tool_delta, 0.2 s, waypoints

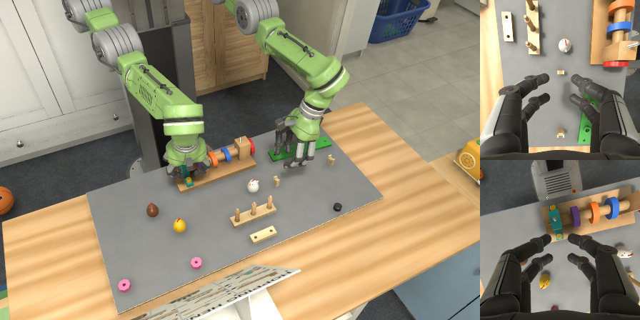R -121 751 635, -7 95 31, 97 -1 24, 25, tips 18 -21 146, 18 20 147, -18 20 147, -18 -20 147. L 144 746 674, -25 96 -9, -42 -2 91, 33, tips 18 25 147, 18 -25 147, -18 -25 147, -18 24 147. Base. Camera 869, 2 75 66, 100 -2 0

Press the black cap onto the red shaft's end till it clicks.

R500500500500500500501t500499500i500500500m500500500r500500500 L469447511518509448501i500500500m500500500r500500500 B500500500
